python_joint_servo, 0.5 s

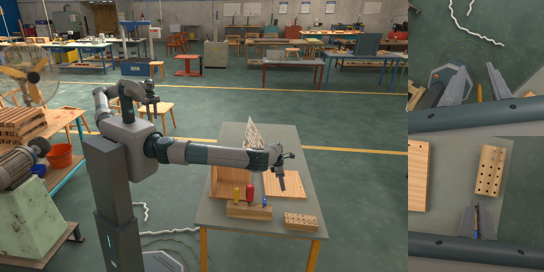R joints 100 71 -118 88 -102 68 -99, 592 -640 229, 14 -23 -96, -86 -50 0, 6. L joints 107 64 -96 104 -80 97 115, 557 418 417, -1 0 -100, 96 -26 0, 42. Torso joints 816. Base. Camera -733 -1131 1220, 70 57 -44, 63 -78 -1
right.servo_j([1.741, 1.243, -2.053, 1.542, -1.786, 1.190, -1.724])
right.gripper.move(0.006)
left.servo_j([1.864, 1.117, -1.675, 1.820, -1.405, 1.694, 2.010])
left.gripper.move(0.042)
torso.move(0.816)
base.move(0.000, 0.000, 0.000)

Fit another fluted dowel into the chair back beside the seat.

right.servo_j([1.921, 1.178, -2.035, 1.776, -1.735, 1.421, -1.496])
right.gripper.move(0.000)
left.servo_j([1.869, 1.116, -1.672, 1.818, -1.401, 1.700, 2.009])
torso.move(0.813)
